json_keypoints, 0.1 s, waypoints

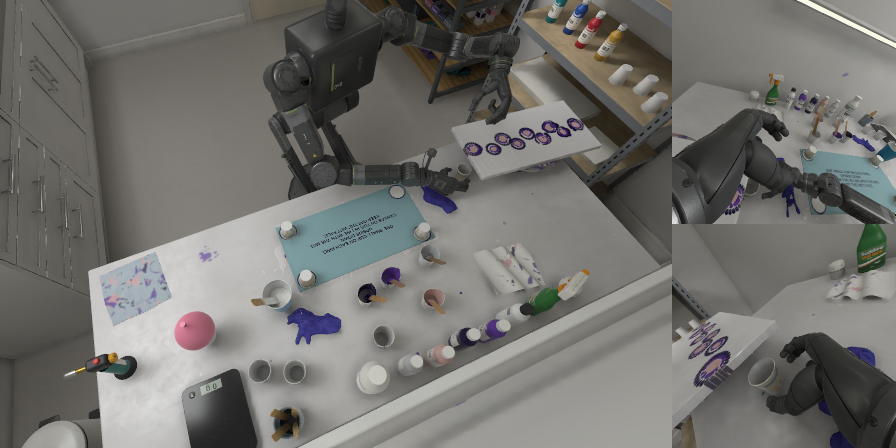R 530 192 44, -9 88 -47, 100 10 0, 64, tips 15 8 124, 23 86 125, 6 86 125, -10 40 66, -21 39 60. L 493 214 320, 0 -82 -58, -100 0 0, 52, tips 15 -13 124, 23 -81 125, 6 -81 125, -10 -40 66, -21 -39 60. Base. Camera 840 -638 1097, -37 29 -89, 62 79 0
{"right": {"points": [540.4, 86.9, 100.6, 488.4, 188.4, 44.6, 571.7, 196.5, 44.4], "thumb": [14.9, 7.6, 124.4], "index": [23.4, 86.4, 125.4], "middle": [6.1, 86.2, 125.5], "ring": [-10.0, 40.2, 66.1], "little": [-21.4, 38.9, 59.6]}, "left": {"points": [493.1, 312.1, 389.0, 456.5, 214.4, 319.6, 528.8, 214.0, 319.6], "thumb": [15.1, -13.3, 124.5], "index": [23.3, -80.5, 125.3], "middle": [6.2, -80.6, 125.0], "ring": [-9.8, -40.3, 66.4], "little": [-21.4, -38.9, 59.5]}, "base": [0.0, 0.0, 0.000]}

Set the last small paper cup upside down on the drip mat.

{"right": {"points": [537.9, 114.6, 95.0, 486.7, 216.2, 38.7, 569.3, 224.0, 38.6], "thumb": [14.9, 7.5, 124.3], "index": [23.2, 86.5, 125.3], "middle": [5.8, 86.3, 125.5], "ring": [-10.3, 40.5, 65.3], "little": [-20.6, 39.0, 59.0]}, "left": {"points": [493.0, 311.7, 389.2, 456.3, 214.1, 319.7, 528.9, 213.7, 319.8], "thumb": [15.4, -13.0, 124.4], "index": [23.4, -80.3, 125.2], "middle": [6.3, -80.9, 124.9], "ring": [-9.9, -40.4, 66.9], "little": [-21.0, -39.0, 58.7]}, "base": [-0.1, -0.3, 0.000]}
